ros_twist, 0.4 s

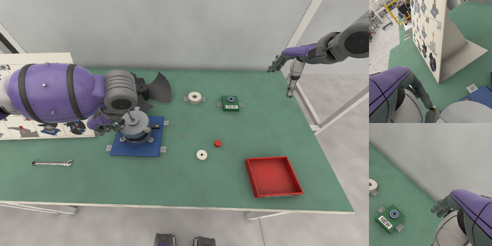R 528 -266 209, 0 0 -100, 97 23 0, 96, tips 15 -12 123, 21 106 124, 4 106 125, -13 107 122. L 379 261 94, 6 -5 -100, 7 -100 6, 0, tips 17 -34 106, 19 -55 108, 6 -44 65, -10 -42 58. Base. Head 4 55. Camera 115 5 537, 57 4 -82, 8 -100 0

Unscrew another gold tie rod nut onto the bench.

right_twist: {linear: {x: 0.000, y: 0.000, z: 0.000}, angular: {x: 0.00, y: 0.00, z: 0.00}}
right_gripper: {position: 0.096}
right_thumb: {thumb_x: 0.000, thumb_y: 0.000, thumb_z: 0.000}
right_index: {index_x: 0.000, index_y: 0.000, index_z: 0.000}
right_middle: {middle_x: 0.000, middle_y: 0.000, middle_z: 0.000}
right_ring: {ring_x: 0.000, ring_y: 0.000, ring_z: 0.000}
left_twist: {linear: {x: 0.000, y: -0.001, z: -0.002}, angular: {x: 0.00, y: -0.01, z: 0.14}}
left_gripper: {position: 0.000}
left_thumb: {thumb_x: 0.000, thumb_y: 0.000, thumb_z: 0.000}
left_index: {index_x: 0.000, index_y: 0.000, index_z: 0.000}
left_middle: {middle_x: 0.000, middle_y: 0.000, middle_z: 0.000}
left_ring: {ring_x: 0.000, ring_y: 0.000, ring_z: 0.000}
cmd_vel: {linear: {x: 0.000, y: 0.000}, angular: {z: 0.000}}
head: {pan: 0.00, tilt: 0.00}
